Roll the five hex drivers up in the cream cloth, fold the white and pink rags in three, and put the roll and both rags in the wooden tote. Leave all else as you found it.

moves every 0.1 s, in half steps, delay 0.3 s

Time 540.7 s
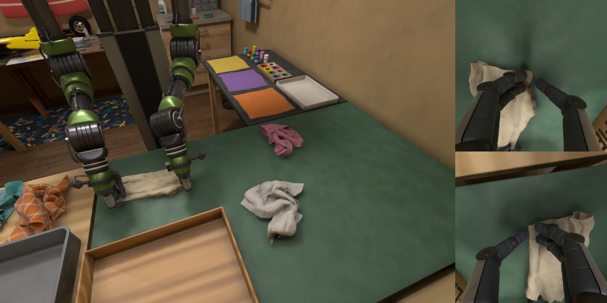C544 R404644340498600506471494596012t500485645i512514647m488514647e359568428 L458644355498600507538507408014t500516645i512485647m488485647e458566451

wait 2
Rt500504500i500495500m500494500 Lt500496500i500506500m500505500
hold
Rt500504501i500495500m500494500 Lt500495500i500506500m500505500
Rt500504500i500494499m500494499 Lt500495500i500506500m500506500
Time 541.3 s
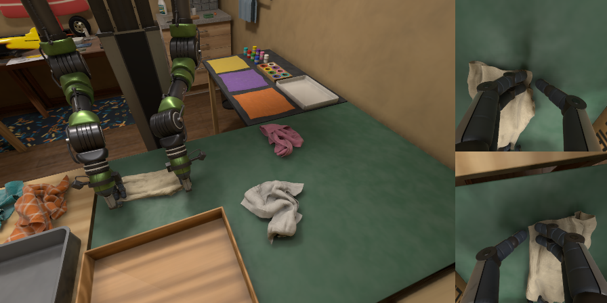C544 R404645340498600506471494596012t500485645i512514647m488514647e359568427 L458645355498600507538507408014t500516645i512485647m488485647e458566451

Rt500505500i500494500m500494500 Lt500495500i500506500m500505500
Rt500506500i500495500m500494500 Lt500495500i500506499m500506499
Rt500506500i500495500m500495500 Lt500495500i500506499m500506499
Rt500506499i500494499m500495499 Lt500495500i500505500m500506500
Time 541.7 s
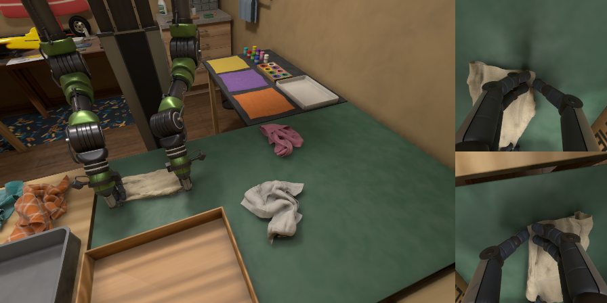C544 R404644340498600506471494596002t500489646i512509647m488508647e359568427 L458645355498600507538507408003t500511645i512491647m488490647e458566451

Rt500505499i500497499m500497499 Lt500495500i500504500
Rt500506497i500496498m500494497 Lt500496498i500503498m500503498
Rt500509496i500494497m500491496 Lt500491496i500507497m500507497
Rt500510495m500490496 Lt500489495i500509496m500509496
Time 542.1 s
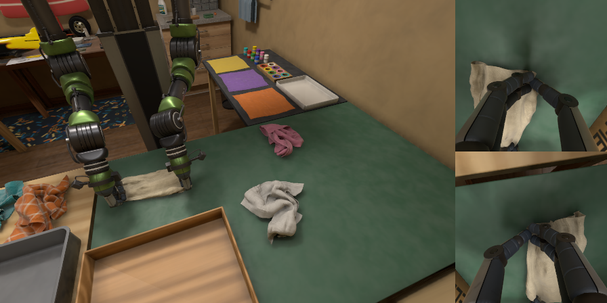C544 R404644340498600506471494596000t500492647i512504647m488505648e359568427 L458644355498600507538507408000t500507646i512496647m488495647e458566451

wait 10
Rt500515492i500490495m500485493 Lt500484492i500513494m500514494
Rt500524486i500483491m500479489 Lt500475485i500519489m500521489
Rt500527483i500481489m500476486 Lt500472482i500522487m500524487
hold
hold
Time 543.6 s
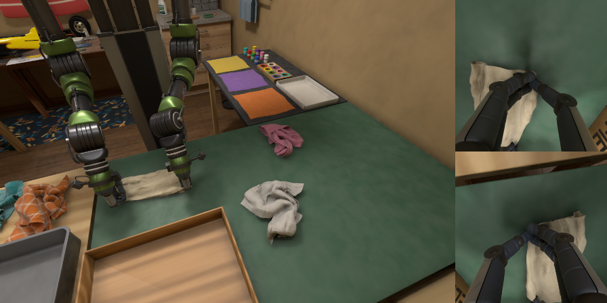C544 R404644340498600506471493596000t500494646i512501646m488504648e359568427 L458644355498600507538507408000t500505646i512498647m488495648e458566451

hold
R500496500 L499496504
R499492502 L501492504
R499486502 L501486504
R499480504 L501480504
R499476504 L500476506
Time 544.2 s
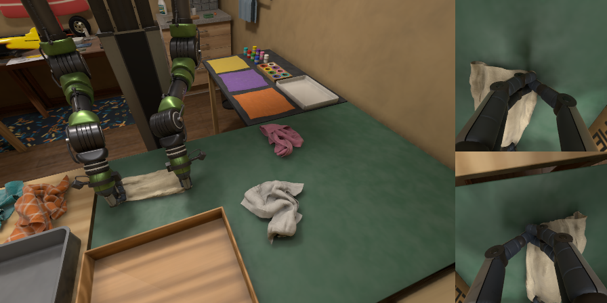C544 R404644341498600506471493596000t500496644i512499645m488504647e359568427 L458644355498600507538507408000t500504645i512500646m488496647e458566451

R498476506 L500476506
R498476506 L500476506
R496476505 L501476504
R496478505 L501474504
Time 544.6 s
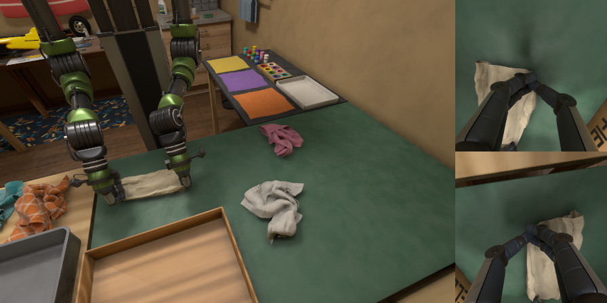C544 R404642341498600506471494596000t500497644i512499645m488504647e358568428 L458642355498600507538507408000t500504645i512501646m488496647e458566452

R496478505 L501474504
R499482504 L501478504
R499484504 L499484504
L499490502
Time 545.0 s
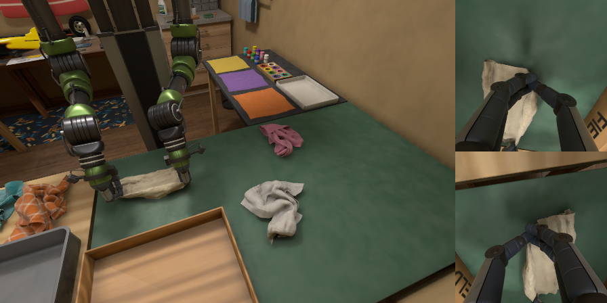C544 R403638341498600506471494596000t500497644i512499645m488504647e358568430 L458638356498600506538507408000t500503645i512501646m488496647e458567454

R499494502
hold
hold
hold
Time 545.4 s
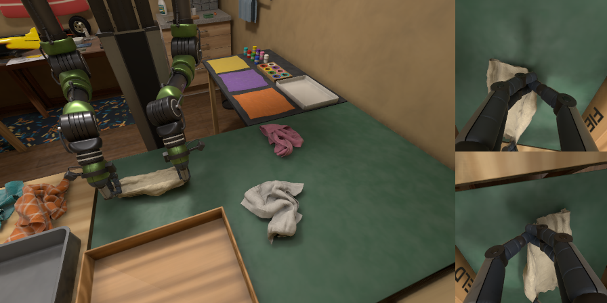C544 R403636342498600506471494596000t500497644i512499645m488504647e357568430 L458635356498600507538507408000t500503645i512501646m488496647e458567454

hold
R498494506 L499494508
R497488509498502499500 L498488512498498499500
R493480514496502499500 L497478520496498499500
R491474518494504498500 L495472526494498498500
R489470519 L496468530494498498500
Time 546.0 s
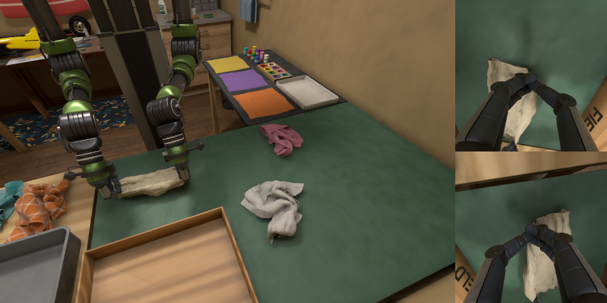C544 R403635342498600506471493596000t500497644i512499645m488504647e357568430 L458635356498600507538507408000t500503645i512501646m488496647e458567454

R488470521494504500500 L495466532494498498500
R489470519494502500500 L495466532494496498500
R490470522494502500500 L495468532494496498500
R488472521496502499500 L495470532
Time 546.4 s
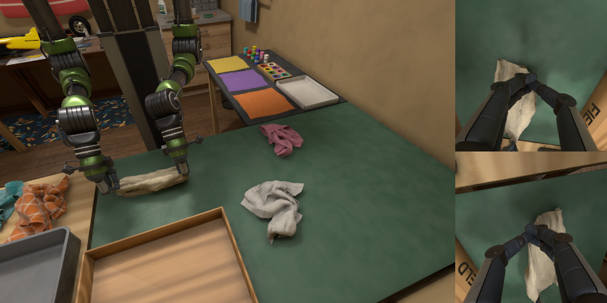C544 R402632344499600504473496596000t500497644i512499645m488504647e355568434 L458631359499600504540504408000t500503645i512501646m488496647e458568459

R487476525496504499500 L494474536496498499500
R486480529 L491478537498498499500
R484484535 L492484542500496500500
R483486536 L492486542500496500500
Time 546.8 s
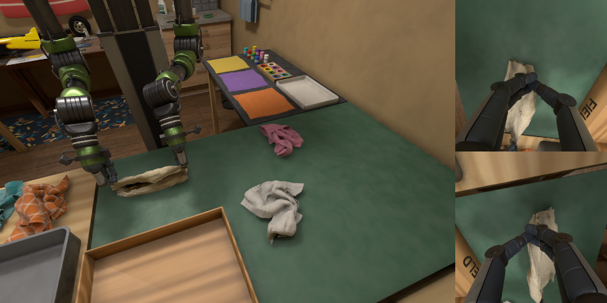C544 R401627347500600501474499597000t500497644i512499645m488504647e352568438 L457626364499600501541501409000t500503645i512501646m488496647e458568466

R483488536 L491488544501496498500
R483488536499502502500 L491486544501496498500
R481488536 L491488544
R481490536 L494490542
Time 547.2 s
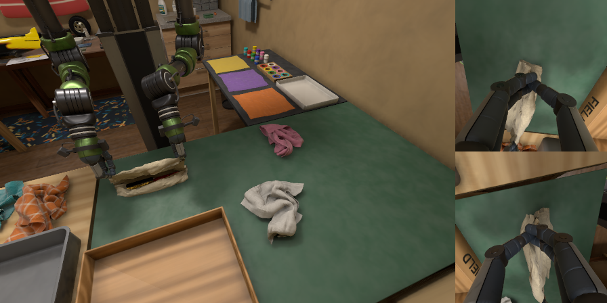C544 R399624352501600500475501597000t500497644i512499645m488504647e349568443 L455622370499600500543500410000t500503645i512501646m488496647e459568472

R481496536 L494496542
R484500535 L492498540500498500500
R484504535 L493504538
R484506533 L494506536
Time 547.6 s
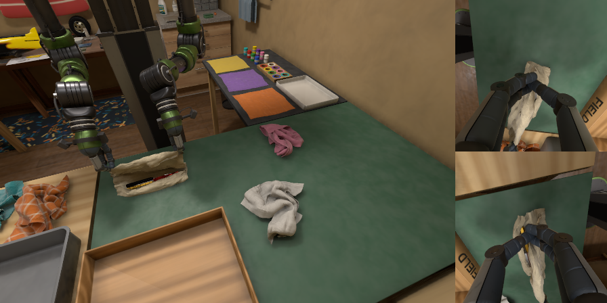C544 R396622358500600499476501597000t500497644i512499645m488504647e346567449 L453620377500600500544500410000t500503645i512501646m488496647e460568478

R484508535 L493508538
R484508535 L494508536
R484508533 L494508536
R486508529 L493508532
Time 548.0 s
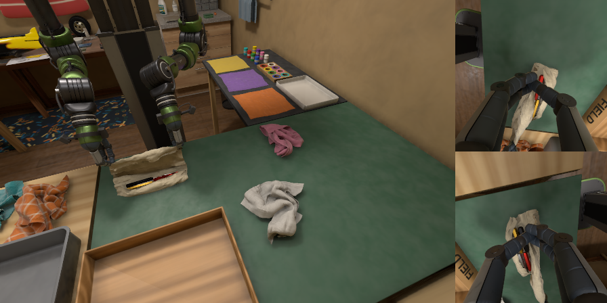C544 R394622363500600499476501597000t500497644i512499645m488504647e343566453 L451621382499600499545500411000t500503645i512501646m488496647e462567483

R488506523 L495506526
hold
R494502506
hold
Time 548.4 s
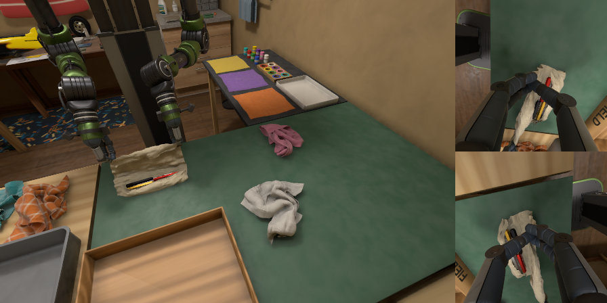C544 R393623368500600499476501597000t500497644i512499645m488504647e339564457 L449622388499600499545499411000t500503645i512501646m488496647e463567487

hold
R494504504 L502504507
R492508510 L502510513
R490514518498500499500 L500516519499500497500
R488516523496500499500 L498520525497500497500
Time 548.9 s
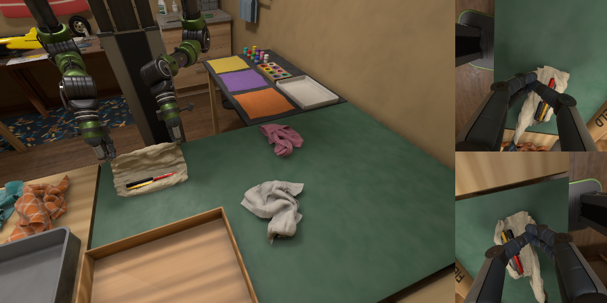C544 R392624370500600499476501597000t500497644i512499645m488504647e338564458 L449622389499600499545500411000t500503645i512501646m488496647e464566489

R487520525 L496522528497500497500
R487520525496498501500 L494524530497500497500
R486522527496498501500 L495524528496500499500
R489522526494498500500 L496526528496500499500
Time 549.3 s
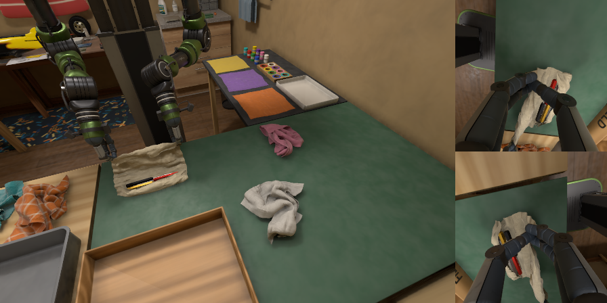C544 R391625372501600499476501597000t500497644i512499645m488504647e336563460 L448624391500600498545499410000t500503645i512501646m488496647e465566491

R487524525 L496526528496500499500
R488524523496500499500 L496528528497498497500
R488526523 L497528527497498497500
R488528521496500499500 L496530522
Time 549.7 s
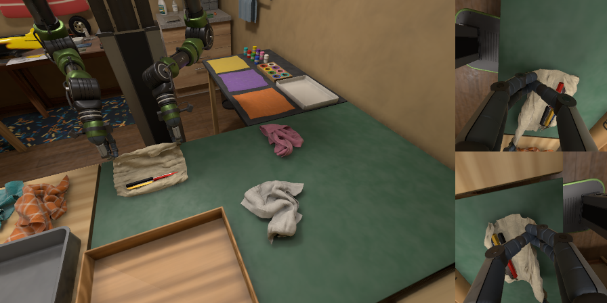C544 R390628376502600496475504597000t500497644i512499645m488504647e333561463 L447628395501600496544496410000t500503645i512501646m488496647e467565494

R489528519 L496532522498500499500
R489530519497500501500 L498534523498500499500
R489530519497500501500 L498534523497500497500
R491530520 L498534523
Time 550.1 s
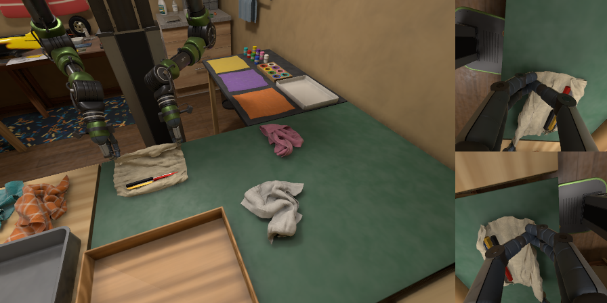C544 R389632380503600494475506597000t500497644i512499645m488504647e330560465 L446632399502600494545494411000t500503645i512501646m488496647e470564496

R490530518497500501500 L498530518
R490528516 L498530516
R492526512498500499500 L501528515
R492524510 L502526513500500500500
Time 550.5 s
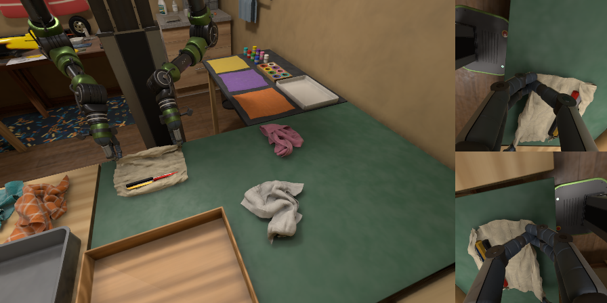C544 R388637383503600493475508596000t500497644i512499645m488504647e327559466 L445637402502600492545492411000t500503645i512501646m488496647e472563498

R493520508 L502522511
R494516506 L501516509
R494512504
hold
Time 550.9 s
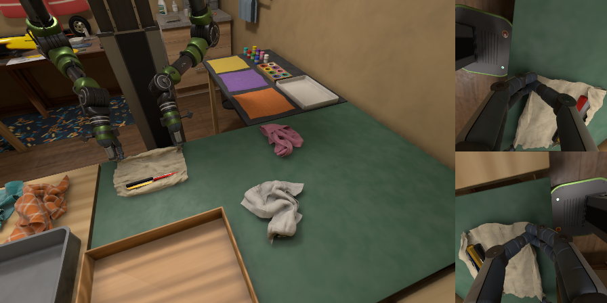C544 R387641385503600491475509596000t500497644i512499645m488504647e326558466 L444641404502600492545492411000t500503645i512501646m488496647e473563498

L505504504
hold
hold
L504504506
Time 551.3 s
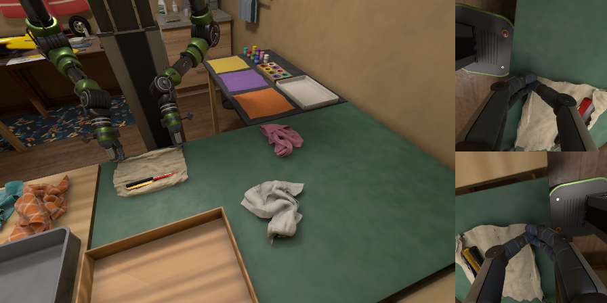C544 R387643386504600491475509596000t500497644i512499645m488504647e325558466 L443643405502600491544491411000t500503645i512501646m488496647e473563498

R497502503
R496504505501500503500 L502506507501498498500
R495506507 L501506509
R495506507 L499508508
L499506508
R496502505
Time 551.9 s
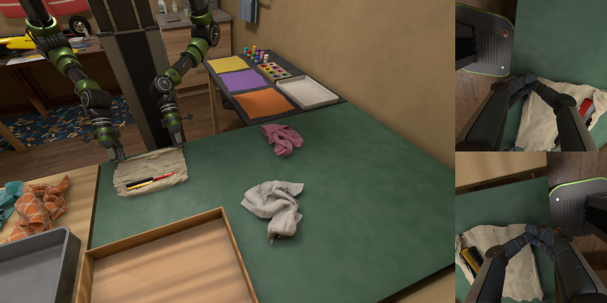C544 R387643386503600492475509596000t500497644i512499645m488504647e325558466 L443643405502600491545491411000t500503645i512501646m488496647e474563498

R497502503
R497502503499502502500 L503504503503500499500
hold
hold
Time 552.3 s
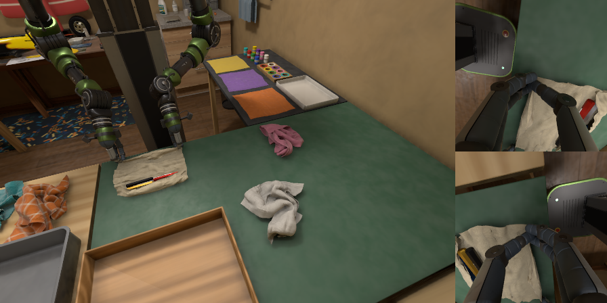C544 R387644387503600492475509596000t500497644i512499645m488504647e325558466 L443644406503600491545491411000t500503645i512501646m488496647e474563497

L503502503501500498500
hold
hold
hold
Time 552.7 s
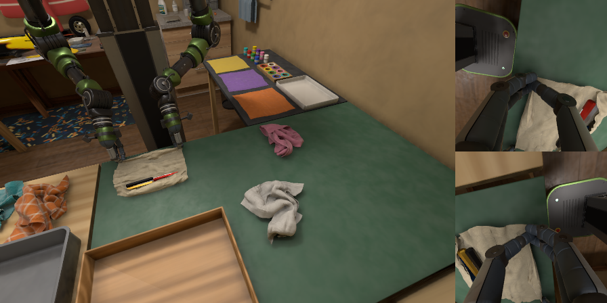C544 R387644387503600491475509597000t500497644i512499645m488504647e324558465 L443644406503600492545492411000t500503645i512501646m488496647e474563497

Rt500520488i500486492m500480489 Lt500478486i500516491m500520489
Rt500505495i500500497m500494494 Lt500493494i500501497m500506495
Rt500488501i500514501m500511499 Lt500511500i500487500m500490499
Rt500481502i500518501m500516499 Lt500518501i500480501m500486500
Rt500480503i500518503m500517501 Lt500520502i500483501m500483500
Rt500489502m500510501 Lt500512501i500488501m500489500
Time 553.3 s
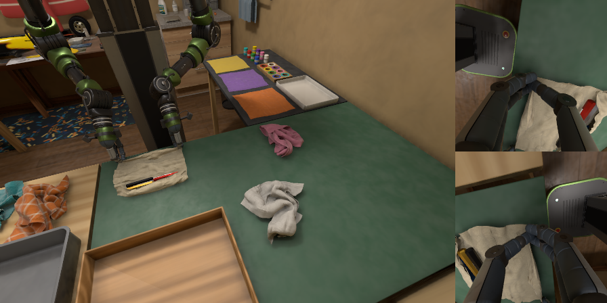C544 R387644387502600491475509597000t500497644i512501645m488504647e324558465 L443644406503600492545491411000t500503645i512500646m488496647e474563497

R500500500t500497500i500505500 Lt500504500m500495500
Ri500502500
Lt500499500
hold
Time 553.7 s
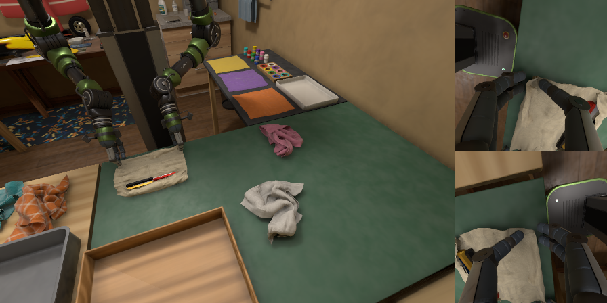C544 R386644387502600492475509597024t500478646i512519647m488520647e324558465 L443644406503600492545491411024t500522645i512482646m488480646e474563497

hold
R498494499502500501500 L502494501
R498488499 L502488501502500501500
R497478497504498501500 L506478502504500501500
R495472496504500501500 L508472501506500502500
R492470493507502498500 L513472500504500506500
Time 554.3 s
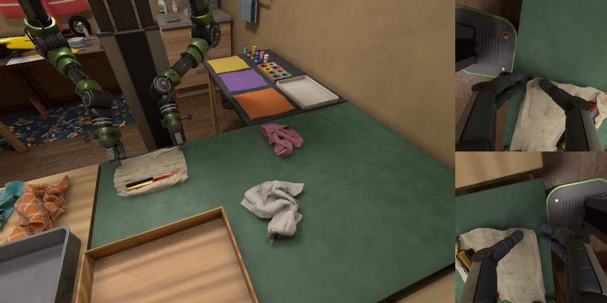C544 R386644387502600492475508597024t500479645i512520647m488520647e324558465 L443644406504600492545491411025t500522645i512480647m488479646e474563497

R488474492508504494500 L515474499503498510500
R486480486512506489500 L520480497501498515500
R485486482512508483500 L523486495499496521500
R484490480514512479500 L525490494498496525500
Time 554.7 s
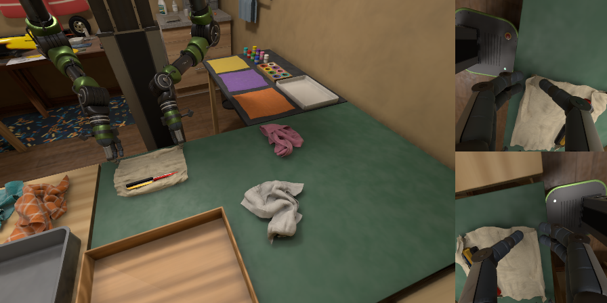C544 R385640386502600494475506597024t500479645i512520647m488520647e325558467 L444640406502600494545494411025t500522645i512480647m488479646e473563499

R484492480514512479500 L525492494498496525500
R485492482512510483500 L521492495497498520500
R488494485509508486500 L517492495498498516500
L511496498
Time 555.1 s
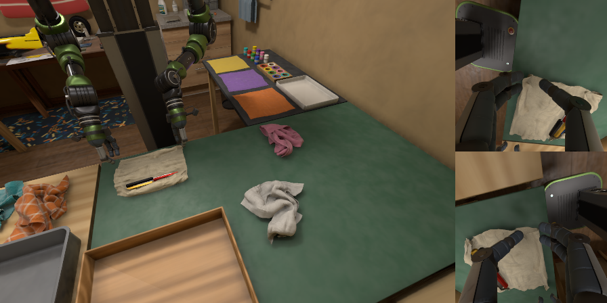C544 R383637384509600501480501598024t500479645i512520647m488520647e333558472 L448638406492600495547499412025t500522645i512480647m488479646e469562504

R498498495
hold
L500500500
hold
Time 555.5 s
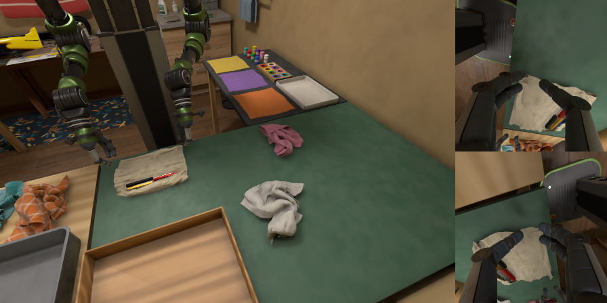C544 R381636381518598506485497599024t500479645i512520647m488520647e341559474 L451636405482598494548503412025t500522645i512480647m488479646e464561507

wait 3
L500500500
hold
hold
R506500500499498502500t500505500i500495500m500495500 L495500496501502498500t500495500i500505500m500504500
R515500501499496504500 L487500493501504496500
R527502503499494508500i500495500m500495500 L479502488503506492500t500495500i500505500m500504500
R534502506499492510500t500503499i500497499m500497499 L472502484503508491500t500497500i500503500m500504500
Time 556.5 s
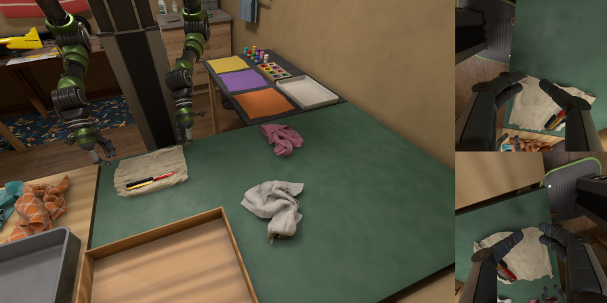C544 R381636381519598506485497599024t500479645i512520647m488520647e341559474 L451637405481598494548504412025t500522645i512480647m488479646e464561507

R540504506498490512500t500509496i500492497m500492497 L467502480504510489500t500494498i500504499m500504499
R542504506496490511500t500502499i500497499m500498499 L464502481505510487500t500499500i500501500m500502500
R542504506496490511500t500506498i500495498m500495498 L462502480507510487500t500495499i500504499m500503499
R542502508498490512500t500509497i500493498m500493498 L464502481507510487500t500502501i500500501m500501501
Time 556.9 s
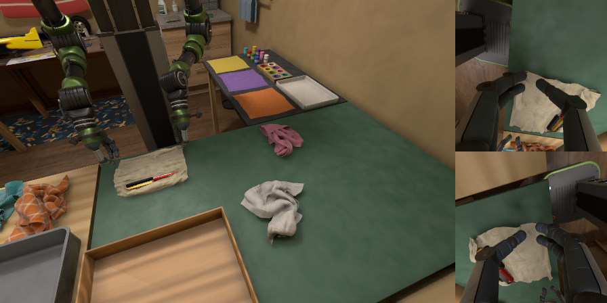C544 R385636382514599506482496598013t500484645i512515646m488515646e337560471 L448637403485599496545503411014t500516645i512485647m488484646e466562503

R542502508497490514500t500509497 L465502479507510487500
R542504508497490514500t500494503i500505502m500505502 L464504481505510487500
R538506507498492512500 L467506484504508489500i500499500
R530510506497494508500m500507503 L472508488503506492500
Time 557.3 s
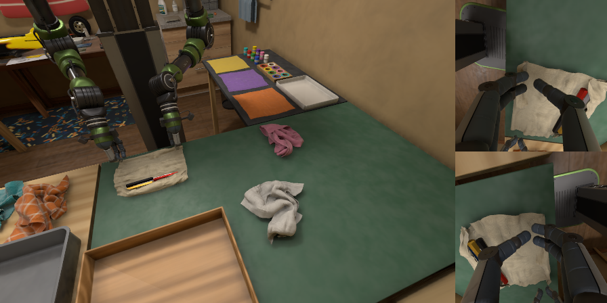C544 R392637383507600505476497597000t500493642i512508644m488508644e333561464 L442637399492600500540503408010t500513645i512487646m488486646e468564496

R521512505499496504500 L482512491
R511516504 L489516496
R508516503 L492516499
R505514504 L494514500
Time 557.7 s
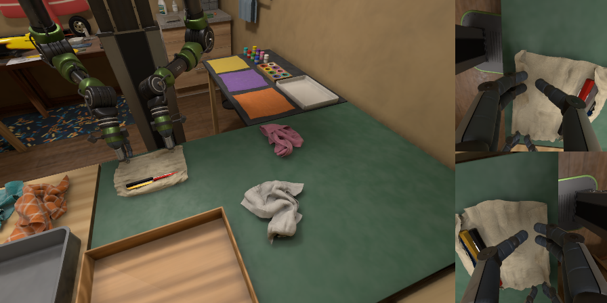C544 R398638383500600503472497596010t500486645i512513646m488514646e332563457 L437638397498600502536503407012t500515645i512486647m488486647e467566489

hold
hold
R500500500 L500500500
hold
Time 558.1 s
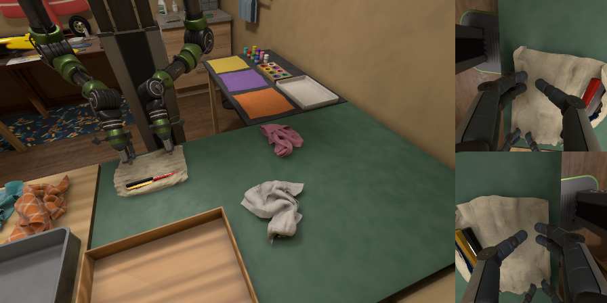C544 R399641384500600504472496596011t500485645i512514646m488514647e332563455 L436641396499600503536503407012t500515645i512486647m488486647e467566487

hold
R500502500 L500502500502500501500
R498504499502500501500 L500504500
R498508499 L500508500504502499500
R496512499503500503500 L501512503
R496514501 L501514503504502501500
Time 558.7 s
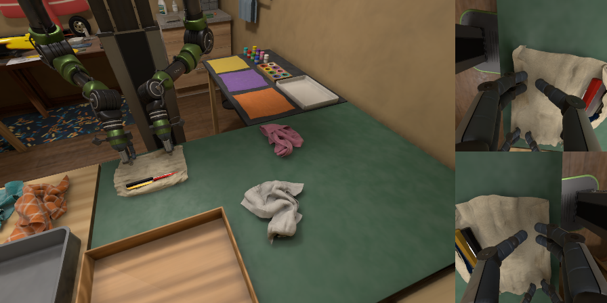C544 R399642384500600504472496596011t500485645i512514646m488514647e332564455 L436642396498600503536503407012t500515645i512486647m488486647e467567487

R496514501503498503500 L501514503504500501500
R497512501 L499512502504500501500
R498508499504500501500 L499508502
R498504499502500501500 L500504500502500501500
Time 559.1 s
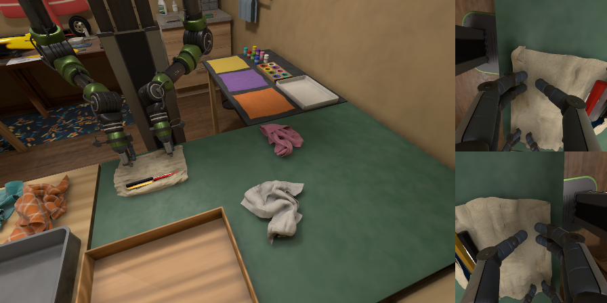C544 R399644384498600505472495596011t500485645i512514646m488514647e334564454 L436644396498600505535505406012t500515645i512486647m488486647e466567486

hold
Rt500499501
hold
Rt500498501
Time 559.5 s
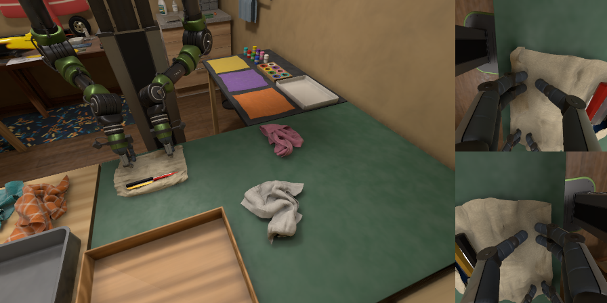C544 R399645383498600507471493595011t500486645i512514646m488514647e335564454 L436645396498600507535507407012t500515645i512486647m488486647e465567485

hold
Li500489500m500489500
Rt500497501 Li500485502m500485502
Li500484502m500485502
Li500484501m500484501
Rt500497501 Li500485500m500485500
Li500486499m500486499
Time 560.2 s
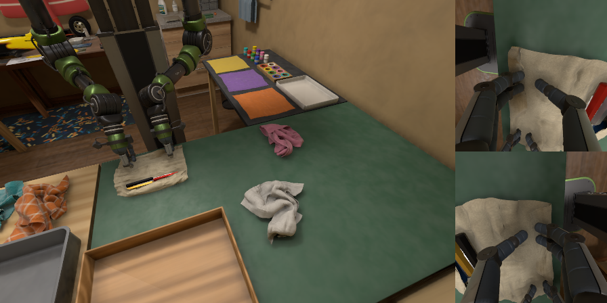C544 R399645383498600506471493595011t500486645i512514646m488514647e335564454 L436645396498600507535507407019t500515645i512478647m488479647e465567485

Li500486499m500486499
Rt500496501 Li500488498m500488498
hold
Li500496499
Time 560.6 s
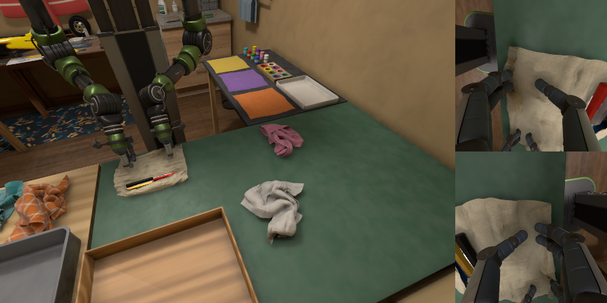C544 R399645383498600506471493595011t500486645i512514646m488514647e335564454 L436645396498600507535507407037t500515645i512461648m488461648e465567485

hold
Rt500496502
hold
hold
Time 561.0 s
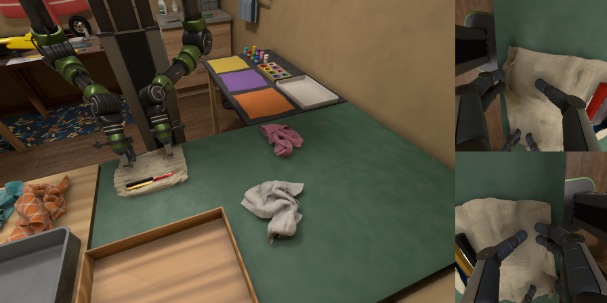C544 R398645383498600506471493595012t500485645i512514646m488514647e335564454 L436645396498600507535507407048t500515645i512449647m488450647e465567485

Ri500512501m500511500
Ri500516503m500515502
Ri500517502m500516502
Ri500516501m500516501
Ri500515500m500515500
Ri500515499m500514499
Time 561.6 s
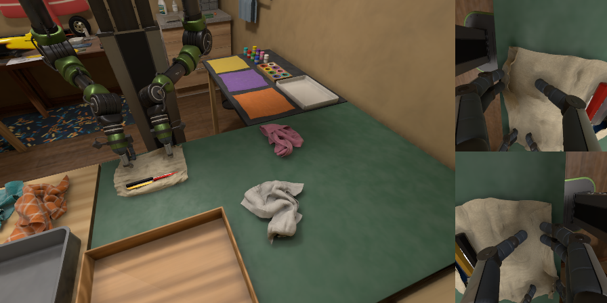C544 R398644383498600506471493595022t500485646i512525648m488524648e335564454 L436645396498600507535507407048t500515645i512449647m488450646e465567485

Ri500514498m500514498
Ri500511498m500511498
hold
hold
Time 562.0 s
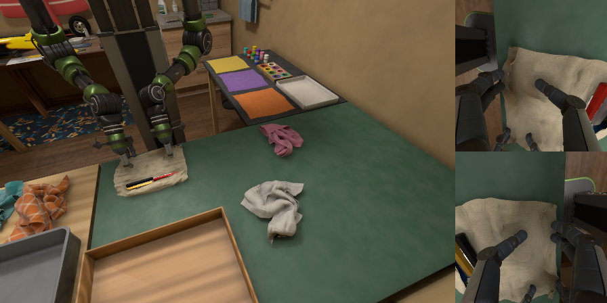C544 R398644383498600506471493595039t500485646i512542648m488541648e335564454 L436645396498600507535507407048t500515645i512449647m488450646e465567485

Ri500501500m500502500
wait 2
R497500501 L501498503
R497494501498500499500 L503492503498500499500
R496486501494500498500 L504484506494500498500
R496480501491500497500 L504478506491500497500
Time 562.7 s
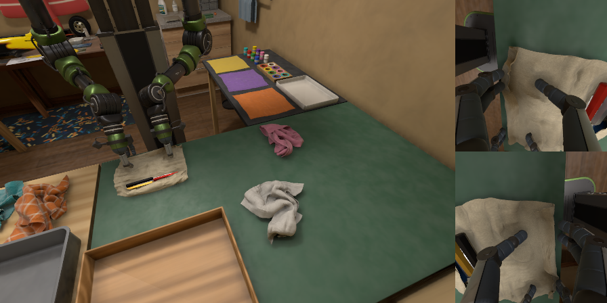C544 R398644383498600506471493595049t500485646i512551647m488551647e335564454 L436645396498600507535507407048t500515645i512449647m488450646e465567485

R495478502 L507478509
R494480504492500497500 L509480510492500497500
R492486504 L511488510
R493492502 L514494514
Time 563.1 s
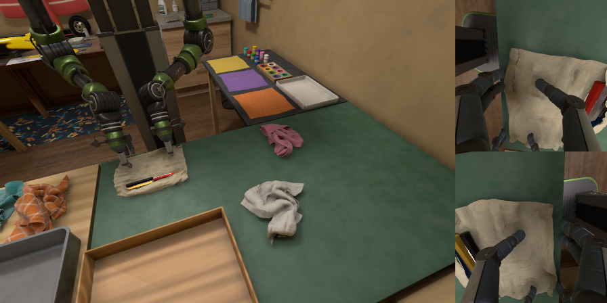C544 R398642383499600503471496596052t500482647i512551647m488551647e333564455 L436642397499600504535504406049t500515645i512449647m488450646e466567487

R493498502 L514498514
R493498502 L516498514
R492498504 L516498514
R490498503 L516498516
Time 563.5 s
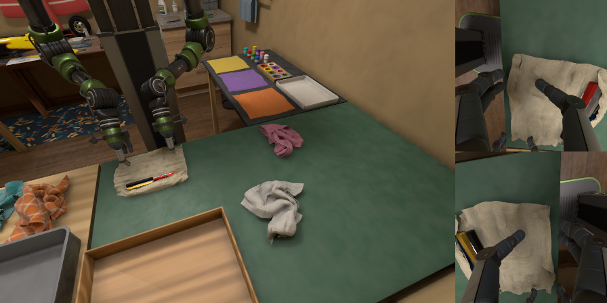C544 R397640384500600501471499596052t500482647i512551647m488551647e331563457 L438640398500600501535501406049t500515645i512449647m488450646e468566490

L514498514
L509498510
R497498501 L506498506
hold
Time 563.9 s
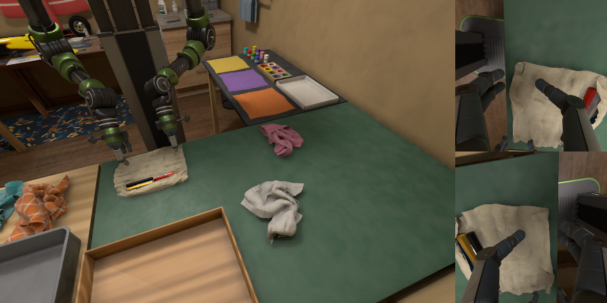C544 R395640384500600501471499596052t500482647i512551647m488551647e330562458 L441640401500600501535501406049t500515645i512449647m488450646e469565493

hold
hold
Rt500503499i500496500m500496500 Li500504500m500504500
R500502500i500488500m500488500 L499502502i500512500m500512500
Ri500488500 Li500512500m500512500
